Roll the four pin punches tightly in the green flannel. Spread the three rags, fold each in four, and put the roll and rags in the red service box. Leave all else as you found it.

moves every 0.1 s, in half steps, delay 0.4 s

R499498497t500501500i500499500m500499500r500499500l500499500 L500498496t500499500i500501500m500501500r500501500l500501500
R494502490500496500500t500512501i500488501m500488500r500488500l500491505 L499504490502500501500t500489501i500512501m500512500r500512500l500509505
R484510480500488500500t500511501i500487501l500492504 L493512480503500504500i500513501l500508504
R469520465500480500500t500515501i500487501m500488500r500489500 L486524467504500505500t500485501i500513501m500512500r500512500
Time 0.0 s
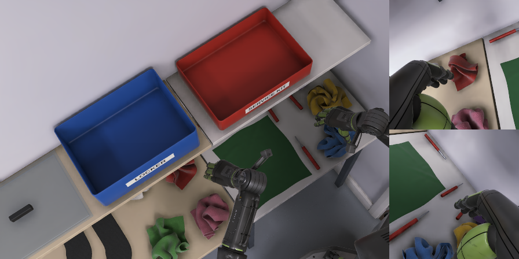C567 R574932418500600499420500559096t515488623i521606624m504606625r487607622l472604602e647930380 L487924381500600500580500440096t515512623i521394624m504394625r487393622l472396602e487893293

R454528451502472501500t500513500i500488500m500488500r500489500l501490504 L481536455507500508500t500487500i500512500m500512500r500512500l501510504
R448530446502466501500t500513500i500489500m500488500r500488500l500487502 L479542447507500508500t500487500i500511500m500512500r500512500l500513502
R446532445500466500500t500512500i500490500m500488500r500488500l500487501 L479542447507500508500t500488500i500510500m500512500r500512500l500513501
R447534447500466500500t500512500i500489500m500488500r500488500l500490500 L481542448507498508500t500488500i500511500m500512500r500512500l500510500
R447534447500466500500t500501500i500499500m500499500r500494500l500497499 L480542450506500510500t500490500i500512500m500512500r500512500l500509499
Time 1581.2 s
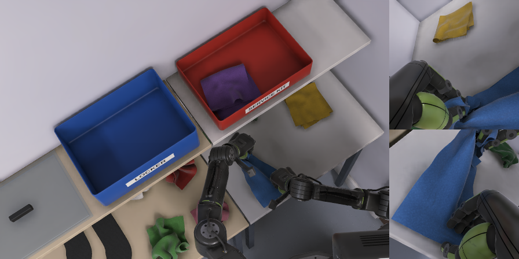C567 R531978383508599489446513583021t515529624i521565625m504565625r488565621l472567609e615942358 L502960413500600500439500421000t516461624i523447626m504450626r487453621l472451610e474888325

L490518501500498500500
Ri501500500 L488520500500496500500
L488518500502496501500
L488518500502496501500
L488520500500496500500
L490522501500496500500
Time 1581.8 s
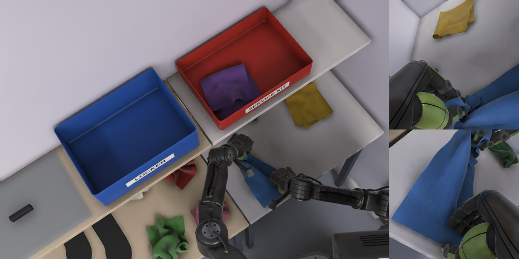C567 R531978383508599489446514583021t515529624i521565625m504565625r488565621l472567609e615942358 L500964413500600500440500420000t516461624i523447626m504450626r487453621l472451610e476891325

L491522500500496500500
Ri499500500 L494516499500496500500
L496508500
L497504498502498501500
hold
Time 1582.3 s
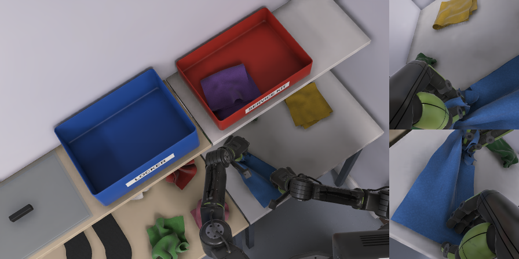C567 R531978383508599489447514583021t515529624i522564625m504565625r488565621l472567609e615942358 L497969414500600500443500418000t516461624i523447626m504450626r487453621l472451610e479895325

hold
hold
hold
hold
L501494498
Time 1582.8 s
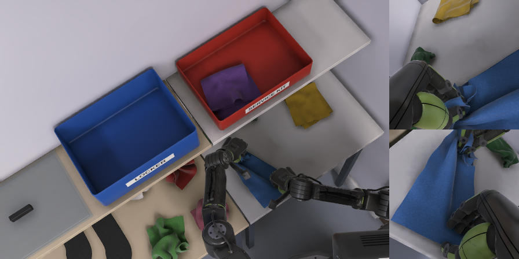C567 R531978383508599489446514583021t515529624i521565625m504565625r488565621l472567609e615942358 L495973414500600500445500416000t516461624i523447626m504450626r487453621l472451610e480898325

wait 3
Ri500501500 Lt502474488i497517493m501506496r500498501l500498500
L498496499t500490495i498501499m500495499r499488502l498490501
L497496501t499510500i499487500m500482500r498476502l499479501
L499494502t498518500i499482500m500478501r500482500l500477500
Ri501500501 L499494502497500501500t498521501i499480499m500482500r501484499l501485499
L499494502t499512500i499489498m500492499r502493498l502493499
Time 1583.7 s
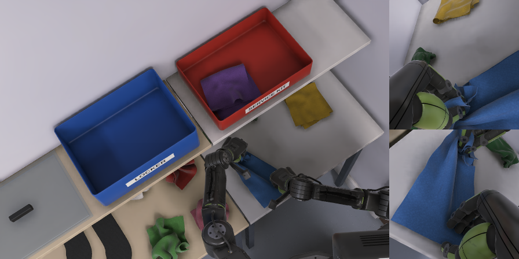C567 R531978383508599489446514583021t515529624i521565625m504565625r488565621l472567609e615942358 L495973414500600500445500416000t517461624i523447626m504449626r487452622l472450610e480897325

L500494500t500504500i499497499r501496499l501497499
L499494502
Ri500501500 Lt500499500
L499496497
L497498496
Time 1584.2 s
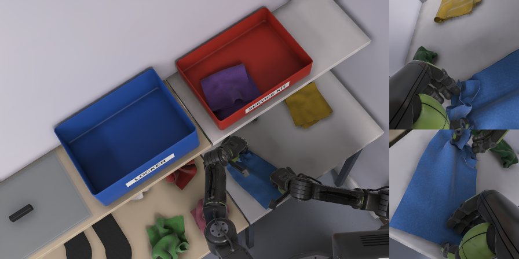C567 R531978383508599489447514583021t515529624i521564626m504565625r488565621l472567609e615942358 L495972415500600499445499416037t515479624i521427626m504427625r487428622l472427610e482897327

hold
Ri499501500
hold
hold
hold
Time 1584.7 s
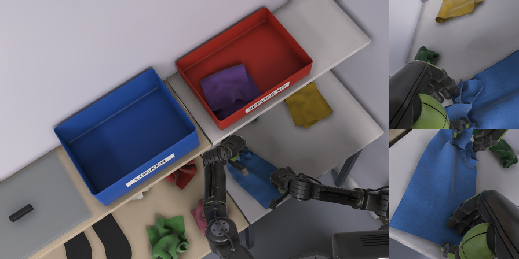C567 R531978383508599489447514583021t515529624i521564626m504565625r488565621l472567609e615942358 L494972416500600499445499416037t515479624i521428625m504427625r488427621l472425609e482897327

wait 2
L502496497
hold
Ri501501500
hold
L500492500
L495482504501496498500
L490470506503490499500
L484464500503484499500
L483460490503480499500e453462481
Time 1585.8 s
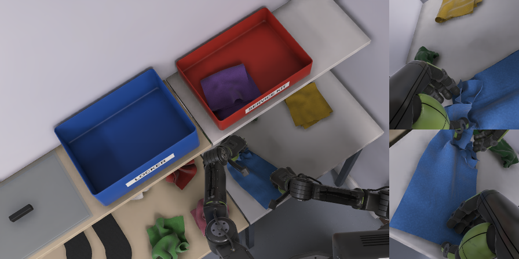C567 R531978383508599489446514583021t515529624i521565625m504565625r488565621l472567609e615942358 L494971416500600499445499416036t515479624i521428625m504427625r488427621l472425609e482897327

L481464480505476498500e444454473
L483468472505474498500
Ri499501501 L485472466505472498500
L485476462505470498500
L484482459505472498500e470446476
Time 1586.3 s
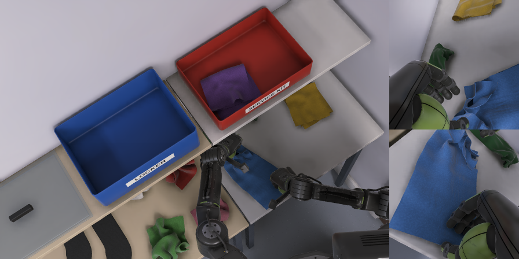C567 R531978383508599489447514583021t515529624i521565625m504565625r488565621l472567609e615942358 L491964417500600501455501411036t515479624i521428625m504427625r488427621l472425609e476891325

L485486457504472497500e471464470
L484490454502472497500e466490458
L482494451503470499500e461518446
L479492452504468500500
Ri501502500 L481494457503472499500
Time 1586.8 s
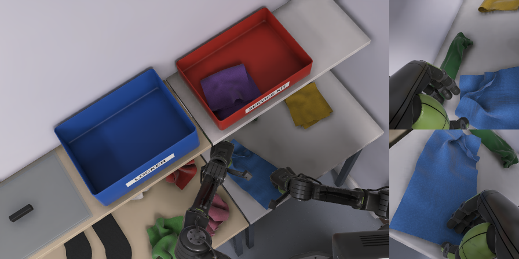C567 R531978383508599489446514583021t515529624i521564626m504565625r488565621l472567609e615942358 L485958406500600507481507402036t515479624i521428625m504427625r488427621l472425609e463875317

L486496464503478499500
L490496476502486501500
hold
L501496498
L503498499500500500500
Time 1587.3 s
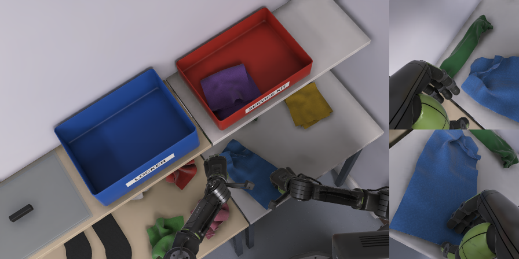C567 R531978383508599489446514583021t515529624i520564626m504565625r488565621l472567609e615942358 L481956395500600510506510401036t515479624i521428625m504427625r488427621l472425609e454878303

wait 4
L502498501
hold
hold
R501492498
R501484498497500501500i500502501
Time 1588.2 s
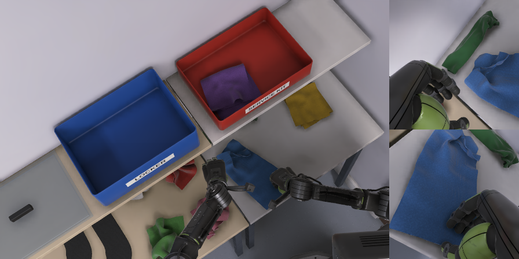C567 R531978383508599489447514583021t515529624i521565625m504565625r488565621l472567609e615942358 L479956392499599511512511401036t515479624i521428625m504427625r488427621l472425609e452879300

R500480500i499500500
R500480500i500499500
R500486500
Ri500499500
hold
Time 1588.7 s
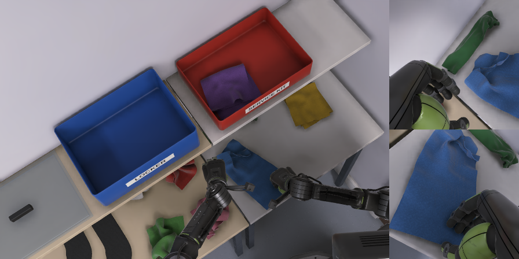C567 R531977383508599488447514583021t515529624i521566626m504565625r488565621l472567609e615942358 L479956392499599511512511401036t515479624i521428625m504427625r488427621l472425609e452879300

hold
hold
hold
R503498499
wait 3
R493494505502500501500t500488500i500512500m500512501r500512500l500512500 L496494486502494501500
R482486513503496502500t500482500i500518500m500517501l500515500 L490488474502488501500
R469478522505492503500m500516500r500513500l501513500 L482484458503484502500
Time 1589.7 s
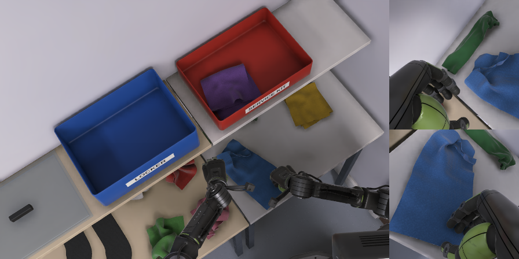C567 R531974383508599488447515583021t515529624i521565626m504565625r488565621l472567609e614942359 L479956392499599511512511401036t515479624i521428625m504427625r488427621l472425609e452879300

R462476527506490506500r500510500l501507500 L480482450505480503500
R457478531508490507500l500504500 L478482444505476503500e482500451
R457484531507490504500 L477478446505476503500
R457490531507488504500r500501500 L477480446503478502500
R458498534506488506500 L478482444503478502500
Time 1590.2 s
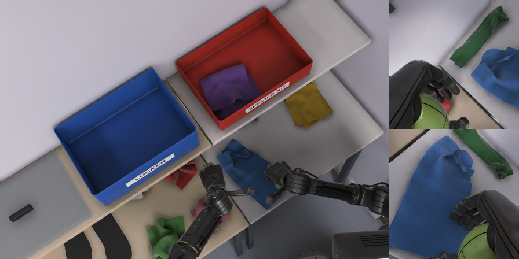C567 R527972386507599490444512582051t515514625i521580626m504580626r488577622l472581610e611941361 L477954387497599512520512403036t515479624i521428625m504427625r488427621l472425609e450880295

R457502536506490506500 L478480444505478503500
R458506534506492506500 L479480447505478503500
R466506527504492505500 L483484456503482502500
R476504519503494504500 L490488469502486501500
R490500510 L496492486
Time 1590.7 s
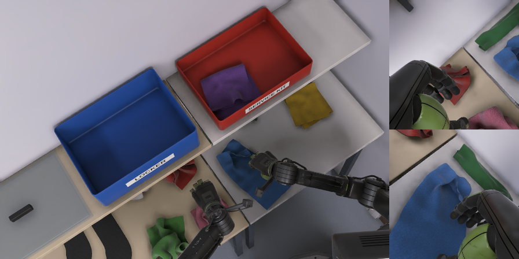C567 R514969395503600497435505576057t515511624i521583626m504583625r488584622l473585610e603937366 L470949372492598516540518410036t515479624i521428625m504427625r488427621l472425609e446880281

hold
R503498499502500501500
hold
hold
R503502499
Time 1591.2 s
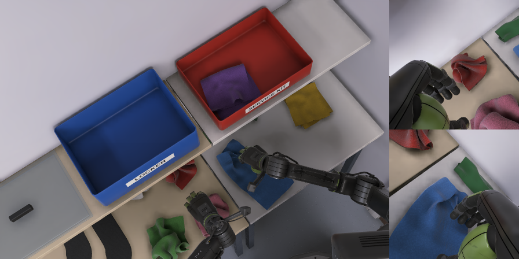C567 R506971402500600500431500572057t515511624i521583626m504583625r488584622l473585610e597934368 L466946363488598518553521418036t515479624i521428625m504427625r488427621l472425609e444881272

R503508499
R503514499
R503518499499498502500
R503520499
R500518500
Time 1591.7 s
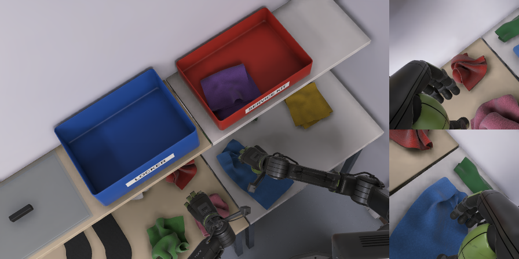C567 R506971402500600500431500572057t515511624i521583626m504583625r488584622l473585610e597934368 L466946363488598517553521418036t515479624i521428625m504427625r488427621l472425609e444881272

R500514500
R501510498
hold
R503500499
hold
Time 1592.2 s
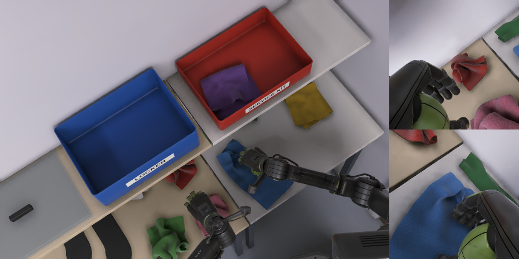C567 R505977402500600500430500571057t515511624i521583626m504583625r488584622l473585610e597935367 L466946363488598517553521418036t515479624i521428625m504427625r488427621l472425609e444881272

hold
hold
hold
R504496500
hold
R503498499
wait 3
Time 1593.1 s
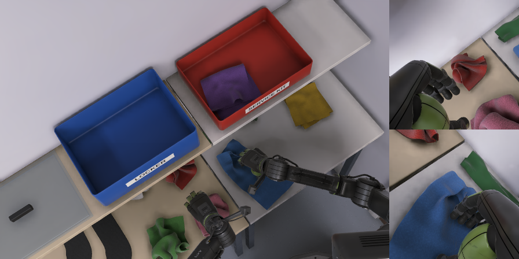C567 R505978402499600500430500571057t515511624i521583626m504583625r488584622l473585610e598935366 L466946363488598517553521418036t515479624i521428625m504427625r488427621l472425609e444881272

R503500499
R503502499
R503504499
hold
R503502499
R503504499
L503498499
R503504499i500500499
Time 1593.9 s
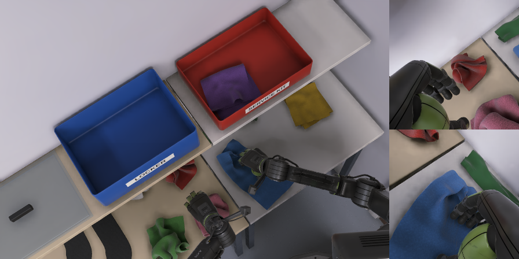C567 R506978402499600500430500571057t515511624i521583626m504583625r488584622l473585610e598936366 L466946363488598517553521418036t515479624i521428625m504427625r488427621l472425609e444881272

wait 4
Ri500500501m500501501
hold
hold
Rt500505500i500495500m500495500r500495500l500496500
hold
Ri500495500m500495500r500495500
Rt500505500i500495500m500495500r500495500l500497500
R503502499i500495500m500495500r500495500l500497500
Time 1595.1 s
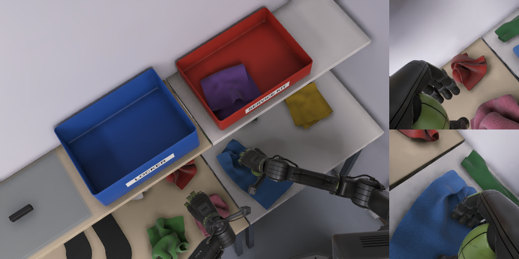C567 R505979402499600500430499571057t515510624i521582626m504582625r488584622l473585610e597936366 L466946363488598517553521418036t515479624i521428625m504427625r488427621l472425609e444881272

Rt500505500i500494500m500495500r500495500l500497500
Rt500505500i500494500m500495500r500495500l500497500
R505504498i500494500m500495500r500495500l500497500
Rt500505500i500494500m500495500r500495500l500497500
Rt500505500i500494500m500495500r500495500l500496500
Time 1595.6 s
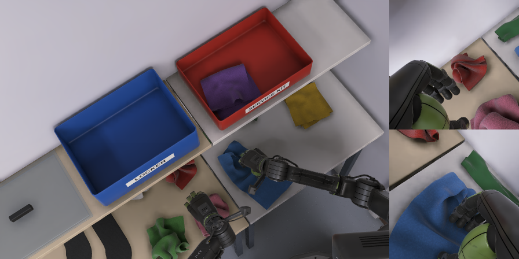C567 R505978402499600500430500571045t515515624i521575626m504575625r488575622l473579610e597935366 L466946363488598517553521418036t515479624i521428625m504427625r488427621l472425609e444881272

Rt500505500i500494500m500495500r500495500
Rt500505500i500493500m500495500r500495500l500496500
R503504499t500505500i500493500m500495500r500495500l500496500
Rt500505500i500493500m500495500r500495500l500495500
Rt500506500i500493499m500495500r500495500l500495500
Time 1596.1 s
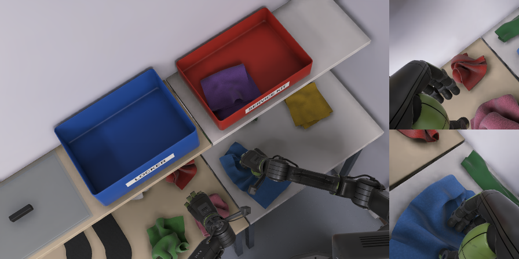C567 R505978402499600500430499571034t515519624i521568626m504568625r488568622l473574610e598936366 L466946363488598517553521418036t515479624i521428625m504427625r488427621l472425609e444881272

Rt500506500i500493499m500495500r500495500l500495500
Rt500506500i500493500m500495500r500495500l500494500
R504502500t501506500i500495500m500495500r500495500l500494500
Rt501507500i500494499m500495500r500495500l500494500
Rt501508500i500493498m500494500r500494500l500494500
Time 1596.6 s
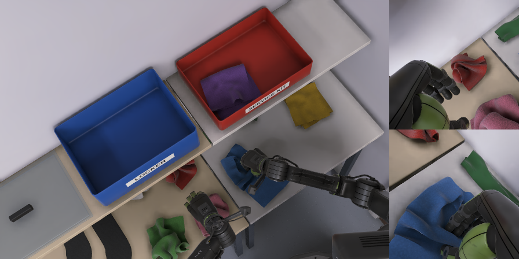C567 R505978402499600500430499571019t515525625i521558626m504560625r488561622l473568610e597936366 L466946363488598517553521418036t515479624i521428625m504427625r488427621l472425609e444881272

Rt500503499m500494499r500494500l500494500
Rm500494500r500494500l500494500
Rt501511497m500498499l500492499
Rt502523493i499491496m501497497
R504504497t504533487i498486493m501495495
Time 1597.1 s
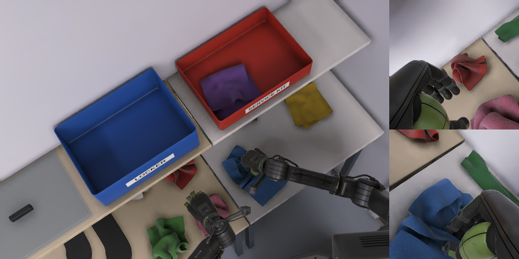C567 R505978402499600500430500571004t515531625i521550625m504552626r487552622l472558610e597935366 L466946363488598517553521418036t515479624i521428625m504427625r488427621l472425609e444881272

Rt504535485i498484492m501493495
Rm500492496
hold
Ri498482492
hold
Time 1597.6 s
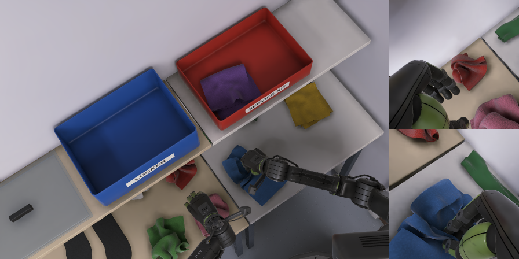C567 R505978402499600500430500571001t515534625i522549625m504551625r487548622l472549609e597936366 L466946363488598517553521418036t515479624i521428625m504427625r488427621l472425609e444881272

Rm501491496
R504504500
Rt504534484i497481491m501490495
hold
R504502500
Rt505535485
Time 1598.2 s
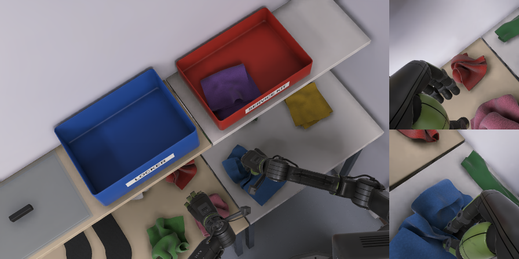C567 R505978402499600500430499571001t515535625i522550626m503551625r487548622l472549609e597936366 L466946363488598517553521418036t515479624i521428625m504427625r488427621l472425609e444881272

R504504500
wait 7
R504502500
hold
hold
R503504499
hold
R504504500
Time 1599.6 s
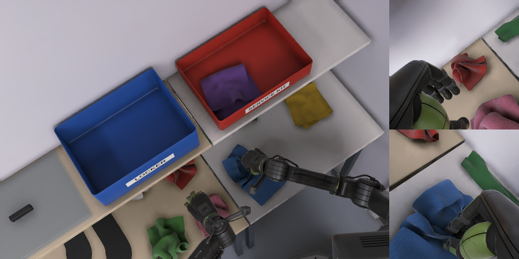C567 R505978402499600500430500571001t514535625i521550626m502551625r487548622l472549609e598936366 L466946363488598517553521418036t515479624i521428625m504427625r488427621l472425609e444881272

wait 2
R504494500
R504480500502500501500
R504464500503500502500
R507452499503500502500
R508448498503502504500
R508446498504502505500
R508448498505500503500
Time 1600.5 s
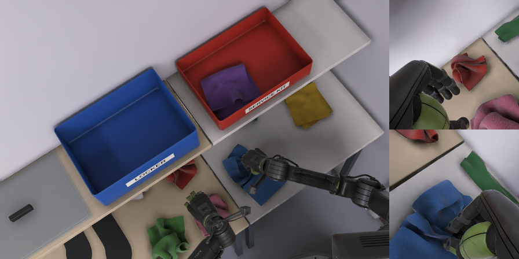C567 R506977402499600500430499571000t514535625i521551626m502551625r487548622l472549609e598935366 L466946363488598517553521418036t515479624i521428625m504427625r488427621l472425609e444881272

R508450498505502503500e507488520
R511448497504502505500e509486521 Le500494504
R513450498504502505500e508492514
R514450499506504506500
R517452498506504506500
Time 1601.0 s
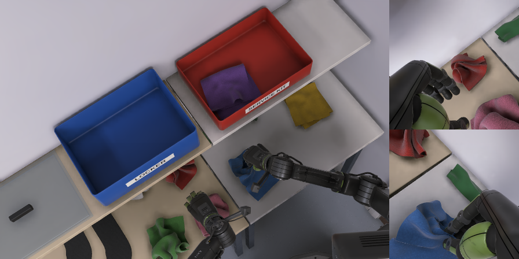C567 R507965402496600504431495572000t514535625i521551626m502551625r487548622l472549609e599935368 L466946363488598517553521418036t515479624i521428625m504427625r488427621l472425609e444881272

R522454501506504506500m503490495
R528458504506506506500t505534484
R532462504506508506500
R536464506506508506500
R537464507507508504500
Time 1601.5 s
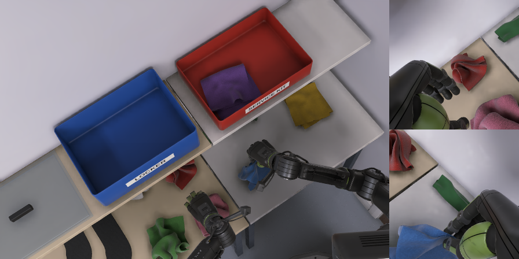C567 R510950401491599509433487573000t514535625i521551626m502551625r487548622l472549609e602933372 L466946363488598517553521418036t515479624i521428625m504427625r488427621l472425609e444880272

R537466507505508503500
R528472507504506505500
R520480505503504502500
R512488502502502501500
hold
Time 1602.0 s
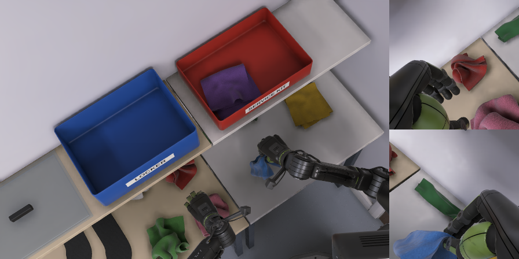C567 R518940403487598516439479577001t514535625i521551626m504551626r487548622l472549609e607933373 L466946363488598517553521418036t515479624i521428625m504427625r488427621l472425609e444880272

hold
hold
hold
hold
hold
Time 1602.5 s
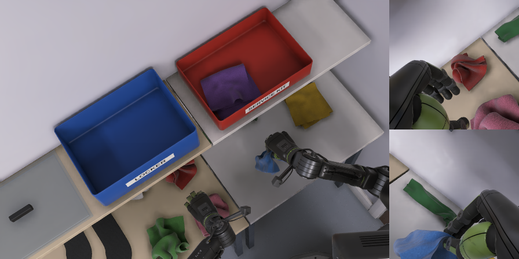C567 R522935405486597519442476578001t514535625i521551626m504551626r487548622l472549609e610932374 L466946363488598517553521418036t515479624i521428625m504427625r488427621l472425609e444880272

hold
hold
hold
hold
hold
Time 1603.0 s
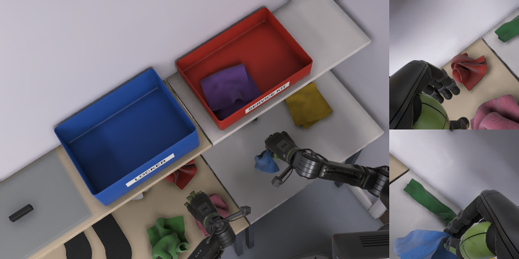C567 R522935405486597519442476578001t514535625i521551626m504551626r487548622l472549609e610932374 L466946363488598517553521418036t515479624i521428625m504427625r488427621l472425609e444880272

hold
hold
hold
hold
hold
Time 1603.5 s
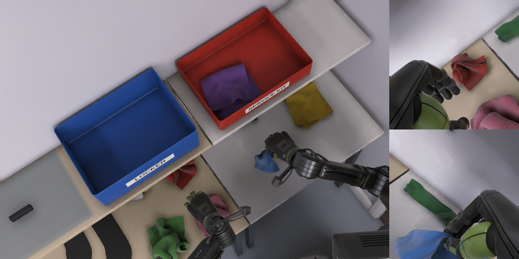C567 R522935405486597519442476578001t514535625i521551626m504551626r487548622l472549609e610932374 L466946363488598517553521418036t515479624i521428625m504427625r488427621l472425609e444880272

hold
hold
hold
hold
hold
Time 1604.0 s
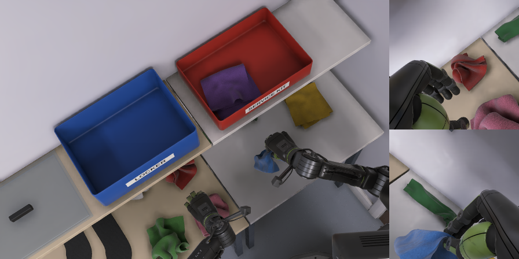C567 R522935405486597519442476578001t514535625i521551626m504551626r487548622l472549609e610932374 L466946363488598517553521418036t515479624i521428625m504427625r488427621l472425609e444880272

hold
hold
hold
R509486500502502501500
R514472503505502503500
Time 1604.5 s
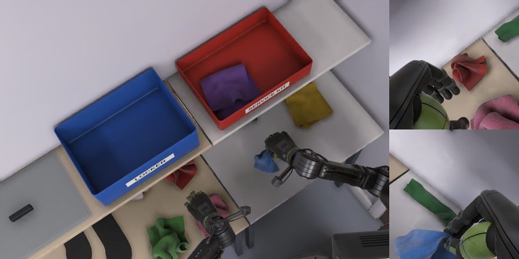C567 R522935405486597519442476578001t514535625i521551626m504551626r487548622l472549609e610932374 L466946363488598517553521418036t515479624i521428625m504427625r488427621l472425609e444880272

R522458506507502504500
R526448507508502507500e515484518
R529444509508502507500e516482520
R531442510509502505500
R529442509510500506500
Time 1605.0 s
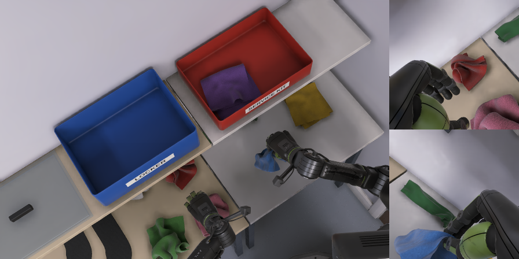C567 R523933405485597521443474578001t514535625i521551626m504551626r487548622l472549609e610932374 L466946363488598517553521418036t515479624i521428625m504427625r488427621l472425609e444880272

R527442508509500508500
R528444507508502507500
R529442509509502505500
R527442508509502505500
R525442509508502507500
